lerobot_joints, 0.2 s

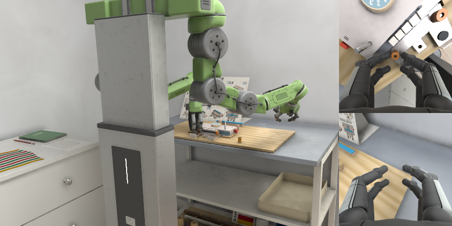R joints 26 -1 57 44 67 -85 55, 664 -307 99, 66 39 -64, 50 -86 0, 31, tips 18 -24 146, 18 23 147, -18 23 146, -18 -23 146. L joints -19 -33 85 51 47 -130 111, 431 76 47, 0 0 -100, -71 -70 0, 22, tips 18 19 147, 18 -19 146, -18 -19 146, -18 19 147. Torso joints 692. Base. Camera -973 -782 485, 79 58 -21, 58 -81 -5
{"right_j1.pos": 26.4, "right_j2.pos": -1.1, "right_j3.pos": 57.0, "right_j4.pos": 43.6, "right_j5.pos": 67.3, "right_j6.pos": -85.2, "right_j7.pos": 54.6, "right_grip.pos": 24, "right_thumb_x.pos": 18.2, "right_thumb_y.pos": -23.7, "right_thumb_z.pos": 146.4, "right_index_x.pos": 18.4, "right_index_y.pos": 23.1, "right_index_z.pos": 146.6, "right_middle_x.pos": -18.4, "right_middle_y.pos": 23.5, "right_middle_z.pos": 146.4, "right_ring_x.pos": -18.4, "right_ring_y.pos": -23.5, "right_ring_z.pos": 146.5, "left_j1.pos": -19.1, "left_j2.pos": -32.8, "left_j3.pos": 85.4, "left_j4.pos": 50.7, "left_j5.pos": 47.0, "left_j6.pos": -130.1, "left_j7.pos": 110.8, "left_grip.pos": 17, "left_thumb_x.pos": 18.2, "left_thumb_y.pos": 19.2, "left_thumb_z.pos": 146.9, "left_index_x.pos": 18.4, "left_index_y.pos": -18.7, "left_index_z.pos": 146.4, "left_middle_x.pos": -18.4, "left_middle_y.pos": -18.8, "left_middle_z.pos": 146.4, "left_ring_x.pos": -18.4, "left_ring_y.pos": 18.9, "left_ring_z.pos": 146.5, "t1.pos": 692.4, "forward.pos": 0.0, "left.pos": 0.0, "turn_left.pos": 0.0}

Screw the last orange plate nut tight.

{"right_j1.pos": 26.4, "right_j2.pos": -1.1, "right_j3.pos": 57.0, "right_j4.pos": 43.6, "right_j5.pos": 67.3, "right_j6.pos": -85.2, "right_j7.pos": 54.7, "right_grip.pos": 25, "right_thumb_x.pos": 18.2, "right_thumb_y.pos": -23.8, "right_thumb_z.pos": 146.4, "right_index_x.pos": 18.4, "right_index_y.pos": 23.2, "right_index_z.pos": 146.6, "right_middle_x.pos": -18.4, "right_middle_y.pos": 23.6, "right_middle_z.pos": 146.4, "right_ring_x.pos": -18.4, "right_ring_y.pos": -23.2, "right_ring_z.pos": 146.4, "left_j1.pos": -19.2, "left_j2.pos": -33.8, "left_j3.pos": 87.0, "left_j4.pos": 49.6, "left_j5.pos": 46.6, "left_j6.pos": -128.8, "left_j7.pos": 118.1, "left_grip.pos": 18, "left_thumb_x.pos": 18.6, "left_thumb_y.pos": 19.2, "left_thumb_z.pos": 146.9, "left_index_x.pos": 18.4, "left_index_y.pos": -18.6, "left_index_z.pos": 147.0, "left_middle_x.pos": -18.4, "left_middle_y.pos": -18.8, "left_middle_z.pos": 146.4, "left_ring_x.pos": -18.4, "left_ring_y.pos": 19.2, "left_ring_z.pos": 146.9, "t1.pos": 692.4, "forward.pos": 0.1, "left.pos": 0.0, "turn_left.pos": 0.0}
